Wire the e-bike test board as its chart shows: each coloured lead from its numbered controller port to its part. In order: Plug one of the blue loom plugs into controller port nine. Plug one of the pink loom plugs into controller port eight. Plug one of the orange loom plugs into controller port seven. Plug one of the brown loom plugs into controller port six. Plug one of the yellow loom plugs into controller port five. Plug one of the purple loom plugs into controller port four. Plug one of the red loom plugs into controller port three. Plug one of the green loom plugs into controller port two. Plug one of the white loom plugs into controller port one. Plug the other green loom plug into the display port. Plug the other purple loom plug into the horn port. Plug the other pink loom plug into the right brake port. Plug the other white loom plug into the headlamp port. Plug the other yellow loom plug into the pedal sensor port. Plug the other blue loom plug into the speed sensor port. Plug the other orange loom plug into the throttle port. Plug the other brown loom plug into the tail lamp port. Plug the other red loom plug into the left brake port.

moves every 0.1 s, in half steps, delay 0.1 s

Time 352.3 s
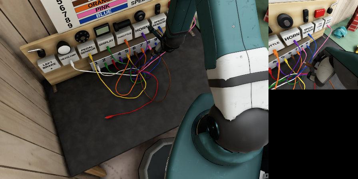C564 R521695392446584498561541568001t518534607i519554609m507545563e536554349

R584490581490528501500
R584492581492526501500
R582496579492526501500
R582502579492526503500
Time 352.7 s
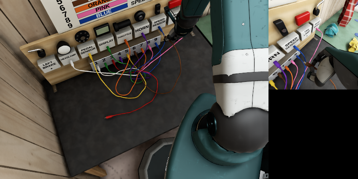C564 R537693409444583503572547551001t518534607i519554609m507545563e547556352

R580510579492526503500
R570524578494522504500
R554536575496516502500
R529540565498510502500
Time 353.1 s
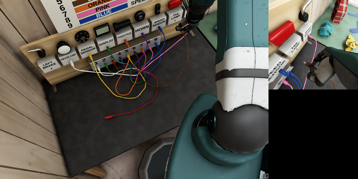C564 R551695423443582507578551536001t518534607i519554609m507545563e555565356

R508538555498506502500
R495530542
R490522529
hold
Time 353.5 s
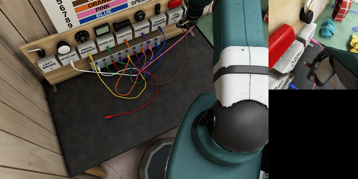C564 R553703436443582508579552531001t518534607i519554609m507545563e557579360

R498504504t501514492i504483487m500500499
Rt500510494i503486490m500500498
Rt500507496i503488492m500500499
hold
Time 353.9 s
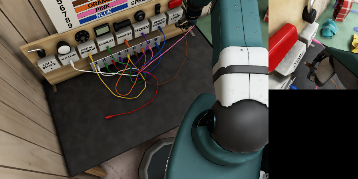C564 R553704437443582508579552532001t518534607i519554609m507545562e556582361

hold
R500498504
R497496508502500500500
R495498510
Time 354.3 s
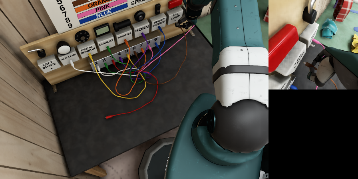C564 R553704437443582509579552532001t518534607i519554609m507545562e556582361

R495498512502500500500
R497498512502500500500
R497498510
R498504506
